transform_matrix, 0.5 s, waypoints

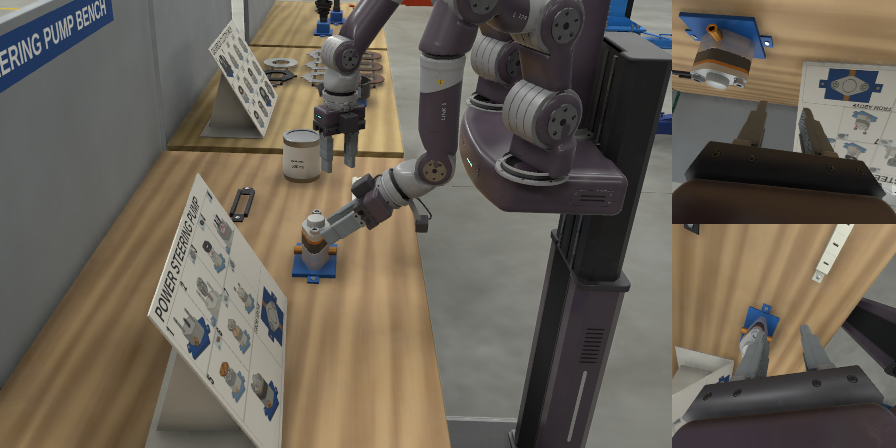R 411 18 180, 0 1 -100, -83 -55 0, 45. L 413 247 148, 75 -13 -65, 17 99 0, 45. Base. Camera 394 1339 729, 1 -89 -46, -100 -3 2
right matrix: 0.552 -0.834 0.000 0.411 -0.834 -0.552 0.006 0.018 -0.005 -0.003 -1.000 0.180; gripper: 0.045
left matrix: -0.640 0.170 0.749 0.413 0.108 0.985 -0.131 0.247 -0.761 -0.003 -0.649 0.148; gripper: 0.045
base: 0.000 0.000 0.000

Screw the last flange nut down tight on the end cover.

done
